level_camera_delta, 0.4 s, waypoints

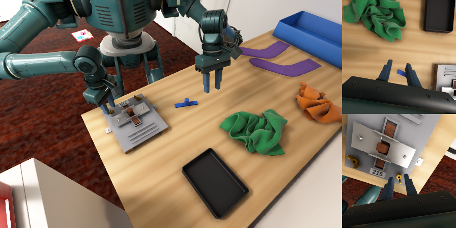R -225 487 389, 0 100 -1, -34 -1 -94, 28. L 158 412 430, 14 94 -31, -90 0 -43, 36. Base. Camera 539, 2 80 60, 100 -2 0

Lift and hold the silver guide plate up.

R528470495502463486538 L500500500 B500500500
